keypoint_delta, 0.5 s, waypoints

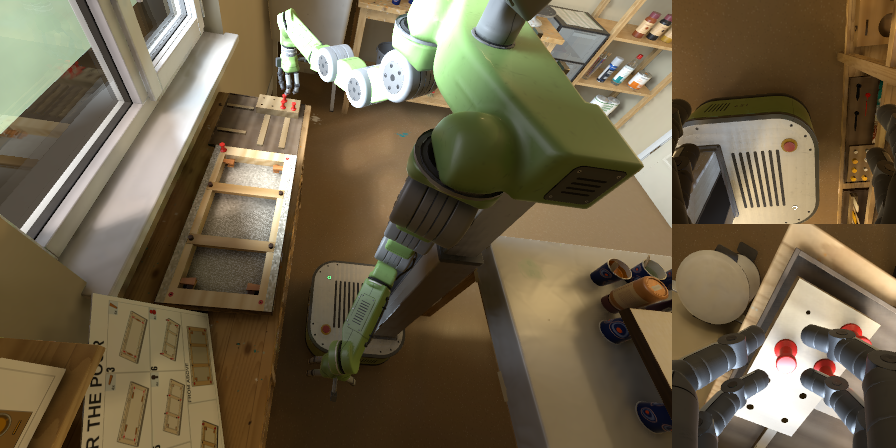R -96 763 1206, 0 100 -1, 46 -1 -89, 25, tips 19 -21 147, 18 20 147, -18 20 146, -18 -20 147. L 138 1064 154, 0 100 0, -99 0 16, 126, tips 18 74 147, 18 -74 147, -18 -74 147, -18 74 147. Base. Camera 1636, 12 82 56, 99 -14 0

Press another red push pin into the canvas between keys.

R500521498499499506503500498t500500500i500500500m500500500r500500500 L500500500 B500500500
